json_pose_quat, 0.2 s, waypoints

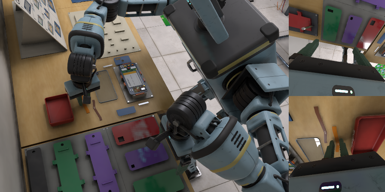R 570 -21 21, 1 -8 -100, 98 17 0, 17. L 392 327 152, 0 0 -100, 0 -100 0, 110. Base. Camera 654 612 867, -29 -55 -79, -93 35 9
{"right": {"position": [0.570, -0.021, 0.021], "rotation": [0.032, 0.643, 0.765, -0.026], "gripper": 0.017}, "left": {"position": [0.392, 0.327, 0.152], "rotation": [0.001, 1.000, 0.000, 0.000], "gripper": 0.110}, "base": [0.000, 0.000, 0.000]}

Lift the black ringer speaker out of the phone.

{"right": {"position": [0.555, -0.020, 0.041], "rotation": [0.007, 0.653, 0.757, -0.001]}, "left": {"position": [0.391, 0.327, 0.152]}}
